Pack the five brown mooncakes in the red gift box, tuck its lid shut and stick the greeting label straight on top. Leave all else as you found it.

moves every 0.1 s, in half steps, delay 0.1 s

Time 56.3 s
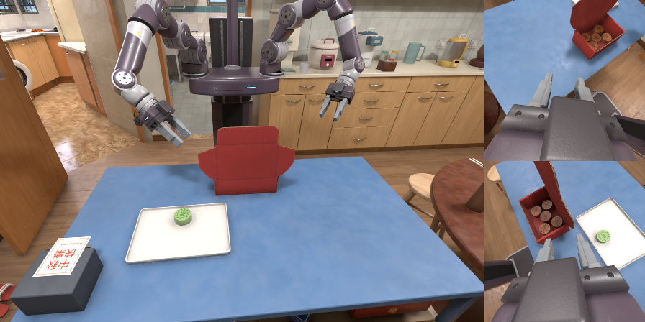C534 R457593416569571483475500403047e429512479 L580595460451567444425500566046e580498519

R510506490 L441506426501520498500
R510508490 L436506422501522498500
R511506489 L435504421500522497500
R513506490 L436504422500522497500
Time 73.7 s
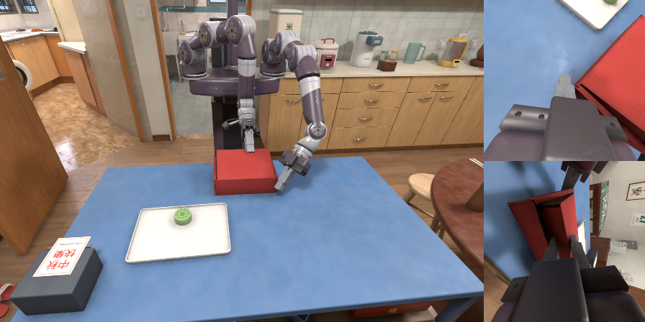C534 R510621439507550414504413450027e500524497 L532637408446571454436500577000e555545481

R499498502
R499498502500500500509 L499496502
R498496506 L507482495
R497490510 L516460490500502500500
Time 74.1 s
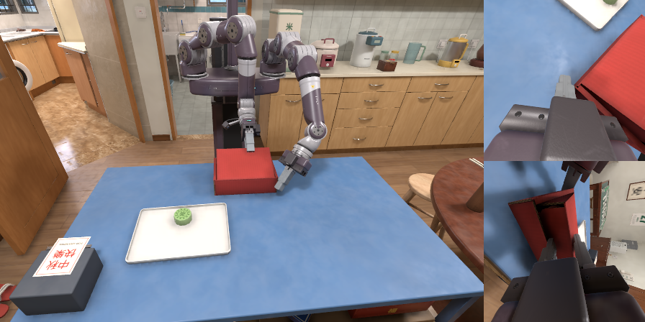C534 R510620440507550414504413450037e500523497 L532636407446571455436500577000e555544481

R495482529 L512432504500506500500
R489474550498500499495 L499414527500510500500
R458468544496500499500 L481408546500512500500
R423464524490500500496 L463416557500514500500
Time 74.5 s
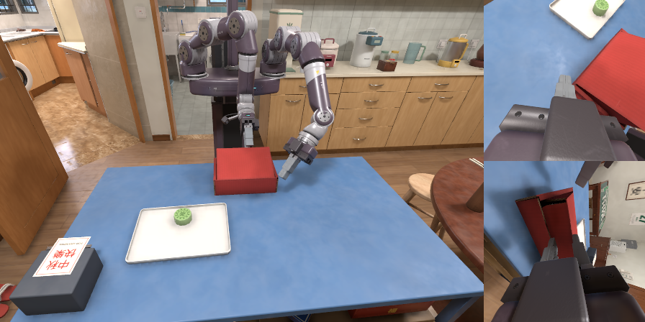C534 R507616447507549413504413451032e500519501 L533620411443570458440500580000e556529484

R396466500488500499500 L441440563500514500500
R387468485488500499500 L422468564501514498500
R386474477488500499500 L411486568503514500500
R387478472488502499500 L411494568502512501500
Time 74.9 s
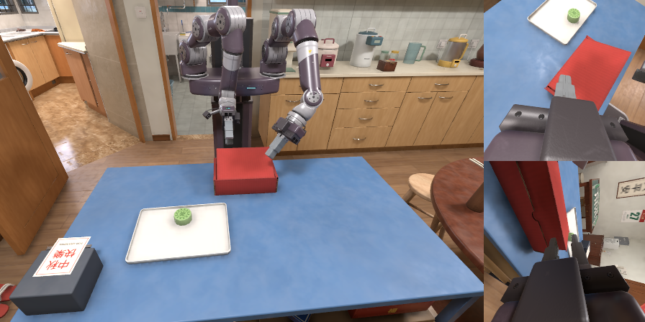C534 R485609445508542410504409458028e486517490 L519612424440571463448501585000e549516489

R386482467490502500500 L425514563500510500500
R390488462490500500500 L444538555
R393494455491500498500 L469554539502504501500
R398498448493500499500 L489556524
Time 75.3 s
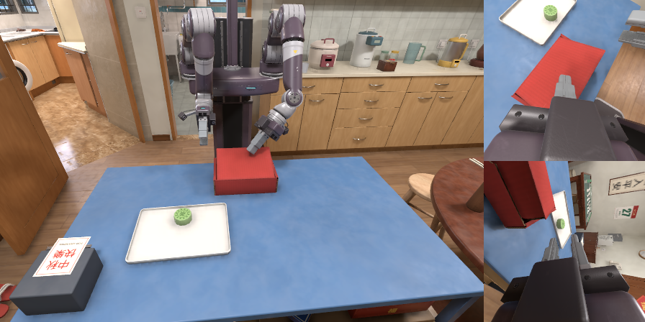C534 R462607437508536407503407464028e460519479 L507618434438571466452501588000e542517490

R399502444493500499500 L497552513
R400504442 L499542507
R400506442496500499500 L499526504
R402506443496500499500 L500508503
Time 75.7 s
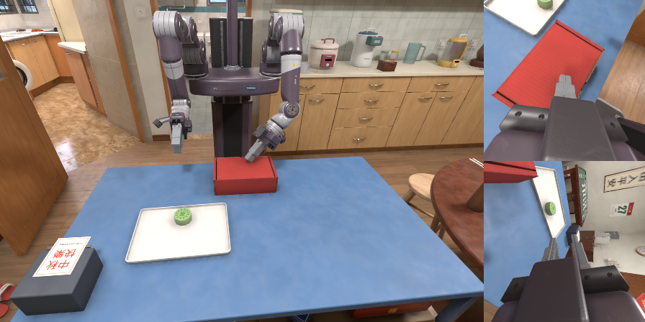C534 R441608424508532406503405468028e436521477 L507626436438570466452500588000e543523488

R402506443496502499500 L502480501
R403506442496502499500 L507452498500502500500
R406504442494500501500 L526430480498510499500
R403504442494500501500 L552426462500518500500
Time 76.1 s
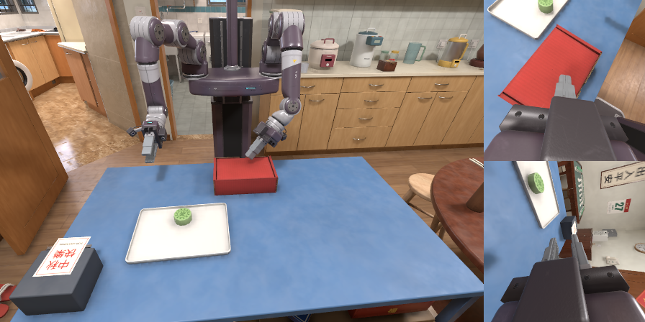C534 R420610411508528405503404472028e419526478 L509618434437571468455501589000e544518489

R404506440496502499500 L562436457500522500500
R407506440496502499500 L555450462500520500500
R418504449496500499500 L534470476
R432502460496500499500 L513486493500504500500
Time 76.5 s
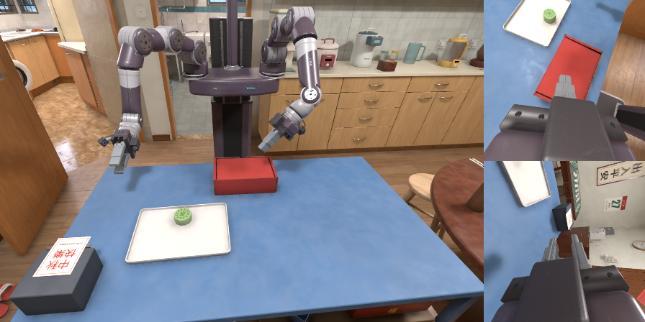C534 R400612399509525404503403475028e408534480 L519608426433571476466500594000e551517488

R460500476
hold
R503496500
hold
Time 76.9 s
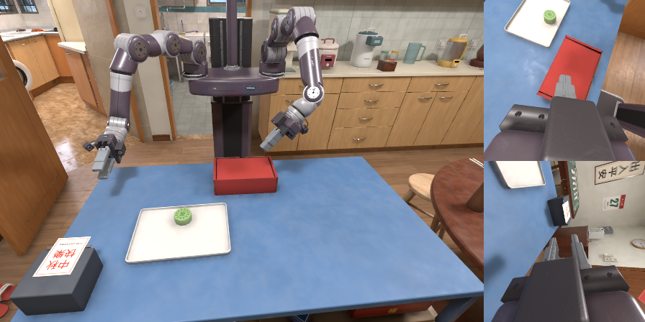C534 R394612396509524403502403476028e406537481 L519608426433571476467500594000e551517488

hold
hold
R504496501
R506496502 L503498502
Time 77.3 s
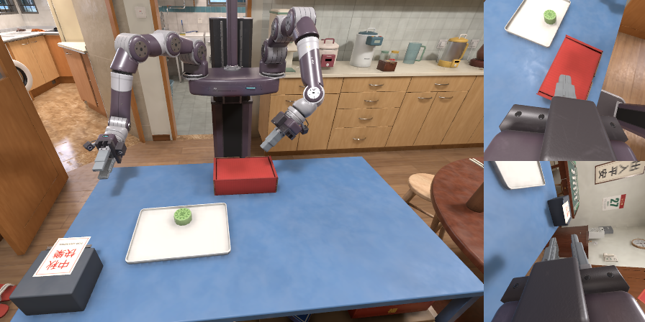C534 R395612396508524403502403476028e406537480 L519608426433571476467500594000e551517488

R506496502
hold
hold
hold
B502500500
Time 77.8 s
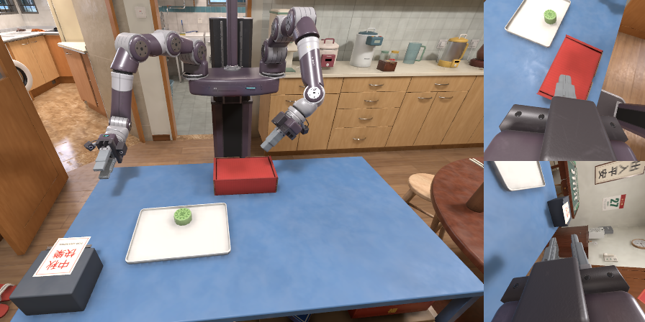C534 R395612396508524403502403476028e406537480 L520608426433571476467500594000e551517488

B511500500
B524500500
L502502497 B537499500
B546499500
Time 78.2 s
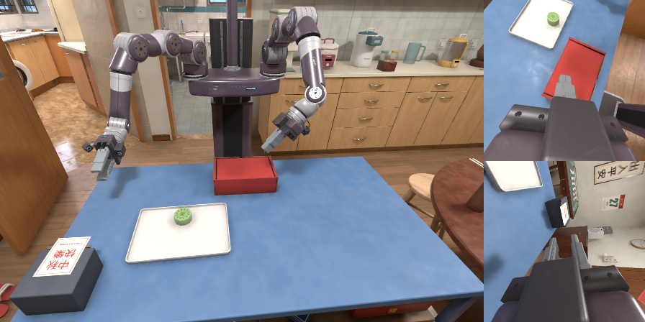C534 R396611388508524403502403476028e407537471 L520607418433571476467501594000e552517479

B550499500
B550499500
B545499500
B535499499
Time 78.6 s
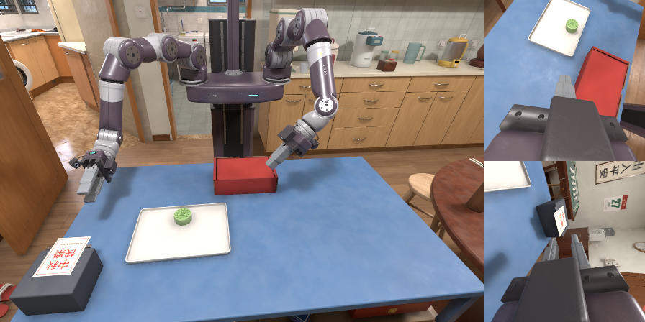C534 R398612366508524403502403476028e409537451 L522608396433571476467500594000e554517459

B521499499
hold
hold
hold
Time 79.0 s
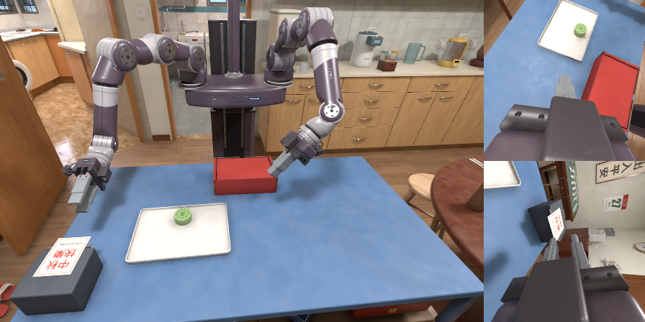C534 R397612361508524403502403476028e409537446 L522608391433571476467500594000e554516454

hold
hold
hold
hold
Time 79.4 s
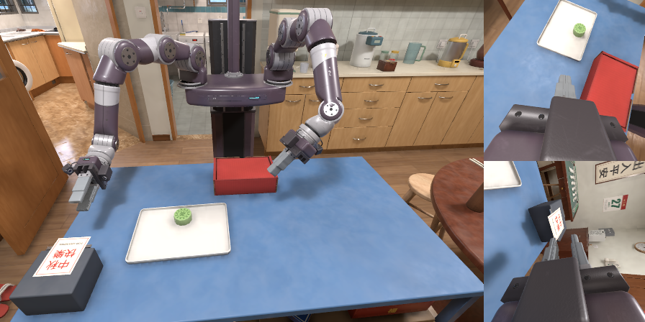C534 R398612361508524403502403476028e409537446 L522608391433571477467500594000e554517453

hold
hold
hold
R504514488493500499500
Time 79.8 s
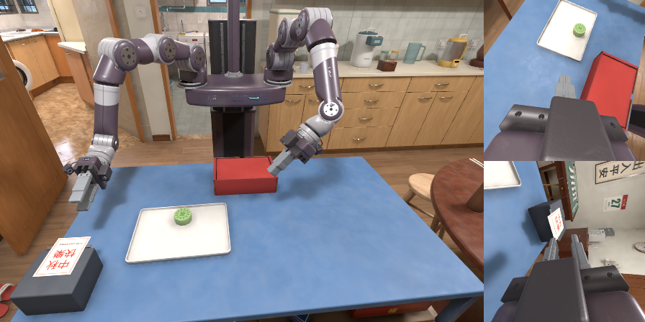C534 R397612362508524403502403476028e409537446 L522608391433571476467500594000e554517453

R505530474486500499500
R505546461478500498500
R506550454478502498500
R507538455483502499500
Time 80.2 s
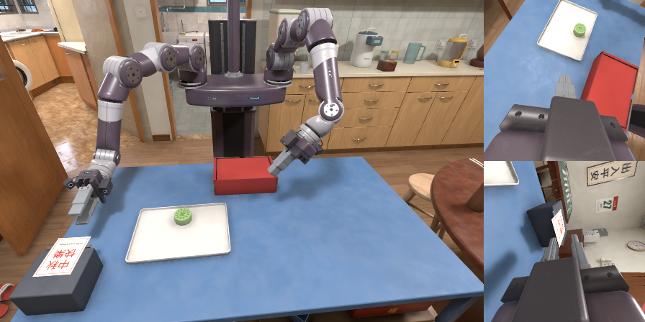C534 R398620353509512401501401488028e410555443 L522608391433571476467500594000e554517453

R507520455490502500500
R506504457
R507500462
R504498478
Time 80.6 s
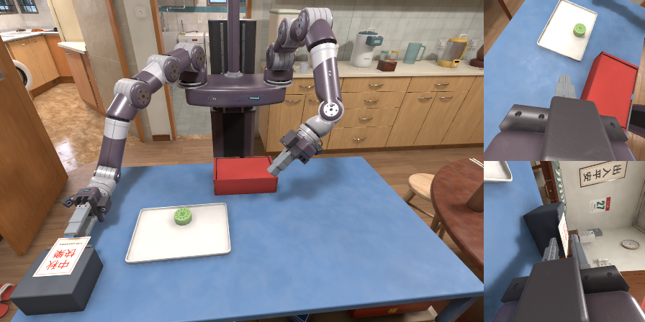C534 R399623344508507401501400493028e414568443 L522608391433571476467500594000e554517453

hold
hold
R500498503500500500494
hold
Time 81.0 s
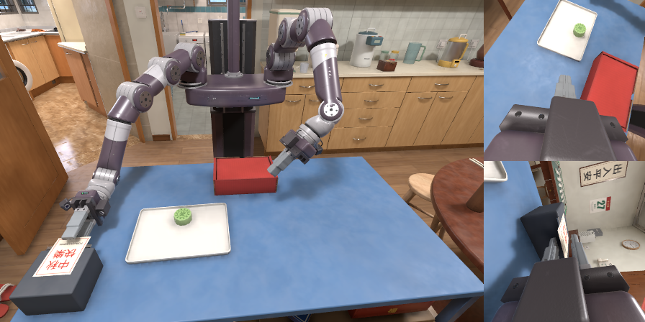C534 R399623343508507401501400493023e415569443 L522608391433571476467500594000e554517453

R502498501500500500494
R502496501
R503496502500500500494
hold
